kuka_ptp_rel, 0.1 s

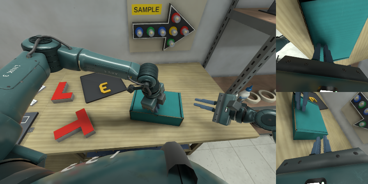R joints 15 49 -23 112 89 -44 -91, 478 -149 119, 46 79 -41, 70 -4 71, 10. L joints 89 27 -101 110 -103 66 -20, 424 20 87, 16 -22 -96, 95 -24 21, 12. Torso joints 380. Base. Head 15 46. Camera 106 21 509, 67 18 -72, 26 -97 0

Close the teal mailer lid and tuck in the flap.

R: PTP_REL {A1 1.32, A2 0.56, A3 -0.58, A4 0.99, A5 -3.04, A6 -1.48, A7 7.10}
L: PTP_REL {A1 0.89, A2 0.38, A3 0.65, A4 0.92, A5 0.67, A6 0.79, A7 0.28}
L: GRIP(25.6)
